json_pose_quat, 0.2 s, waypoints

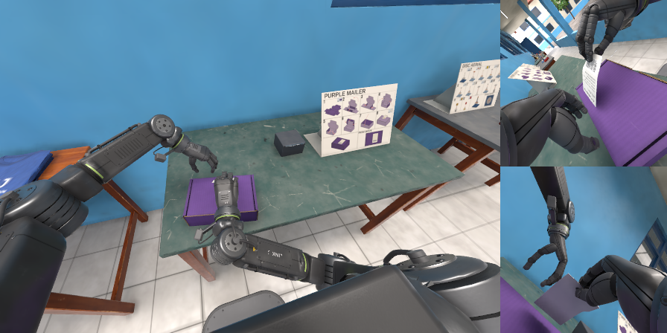R 459 -30 956, 81 -18 -56, 56 -3 83, 0, tips 13 37 104, 17 45 105, 4 45 105, -10 44 102, -24 42 92. L 564 29 914, 0 0 -100, 22 98 0, 43, tips 12 -12 105, 18 -67 105, 3 -68 105, -11 -68 102, -23 -70 92. Base. Camera 130 -21 1374, 65 -19 -74, -27 -96 0
{"right": {"position": [0.459, -0.030, 0.956], "rotation": [0.379, 0.663, 0.583, 0.278], "gripper": 0.000, "thumb": [0.013, 0.037, 0.104], "index": [0.017, 0.045, 0.105], "middle": [0.004, 0.045, 0.105], "ring": [-0.010, 0.044, 0.102], "little": [-0.024, 0.042, 0.092]}, "left": {"position": [0.564, 0.029, 0.914], "rotation": [0.001, -0.109, -0.994, 0.001], "gripper": 0.043, "thumb": [0.012, -0.012, 0.105], "index": [0.018, -0.067, 0.105], "middle": [0.003, -0.068, 0.105], "ring": [-0.011, -0.068, 0.102], "little": [-0.023, -0.070, 0.092]}, "base": [0.000, 0.000, 0.000]}

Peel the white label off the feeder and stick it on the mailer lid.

{"right": {"position": [0.458, -0.030, 0.955], "gripper": 0.001, "thumb": [0.013, 0.045, 0.101], "index": [0.017, 0.038, 0.102], "middle": [0.003, 0.042, 0.103], "ring": [-0.011, 0.043, 0.101]}, "left": {"gripper": 0.044, "thumb": [0.012, -0.011, 0.105], "little": [-0.023, -0.069, 0.092]}}
